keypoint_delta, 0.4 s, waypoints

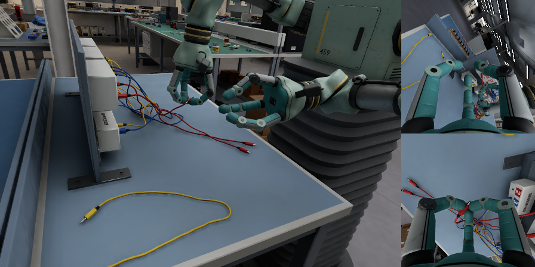R -19 227 603, -10 99 -3, -96 -8 26, 7, tips 0 -14 131, 8 6 131, -9 7 131. L 69 170 450, -95 10 -30, -10 -99 -3, 27, tips 0 21 147, 18 -11 147, -19 -11 147. Base. Camera 384, 4 46 89, 100 -8 0

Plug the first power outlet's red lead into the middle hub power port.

R477478522468497485497499503t500508495i498493497m502494497 L467501611501499500500499500i501500500m500500500 B500500500
